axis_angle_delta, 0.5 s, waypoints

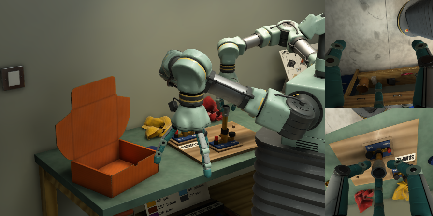R 462 -210 186, 0 0 -100, 93 37 0, 40, tips 0 -28 147, 24 14 147, -24 14 147. L 183 581 334, 0 0 -100, 0 -100 0, 142, tips 0 82 147, 71 -41 147, -71 -41 147. Base. Camera -419 1669 913, 50 -80 -33, -85 -53 0

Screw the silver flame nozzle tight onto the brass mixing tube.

right position: 0.0 -0.1 0.0; rotation: -0.05 0.06 -1.00 1.9; gripper: 1.5; thumb: 0.0 1.0 0.0; index: -0.8 -0.4 0.0; middle: 0.9 -0.5 0.0
left position: 0.0 -0.1 0.0; rotation: 1.00 0.05 -0.02 0.3
base: 0.0 -0.1 0.0
